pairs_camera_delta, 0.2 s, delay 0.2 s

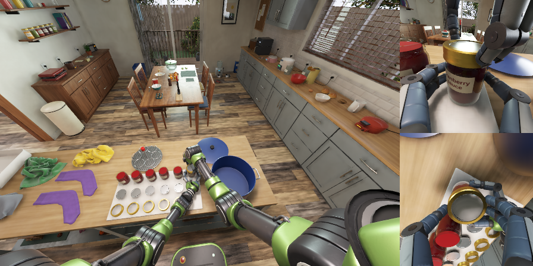R -63 248 960, 7 76 64, 63 46 -63, 65, tips 0 -40 145, 12 41 147, -12 42 147. L -60 291 992, -9 -61 78, 100 -7 6, 61, tips 0 38 145, 12 -40 147, -12 -40 147. Base. Camera 1834, 0 -70 -71

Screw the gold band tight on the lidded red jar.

R: position x=+0 y=+1 z=+1 rotation rx=-0.1 ry=-1.6 rz=-1.6 grip=+2 thumb thumb_x=+0 thumb_y=-2 thumb_z=+0 index index_x=+0 index_y=+2 index_z=+0 middle middle_x=+0 middle_y=+2 middle_z=+0 | L: position x=+0 y=+0 z=+0 rotation rx=+0.0 ry=-0.3 rz=-0.3 grip=-15 thumb thumb_x=+0 thumb_y=-29 thumb_z=-7 index index_x=+0 index_y=+26 index_z=-6 middle middle_x=+0 middle_y=+26 middle_z=-6 | base forward=+0 left=+0 turn_left=+0.0
